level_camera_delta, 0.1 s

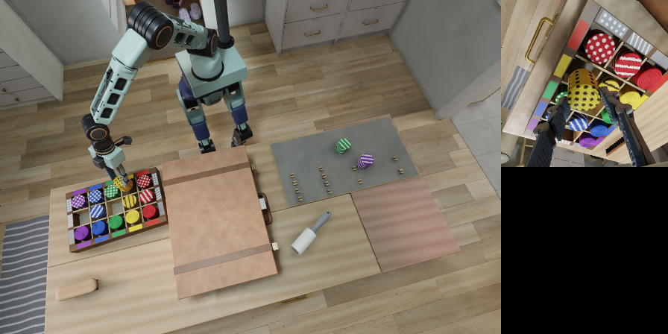R -527 970 341, -14 95 -28, 89 0 -45, 54. Base. Camera 1116, -1 93 37, 100 1 0

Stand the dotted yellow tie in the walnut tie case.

R500502500500500500495 B500500500
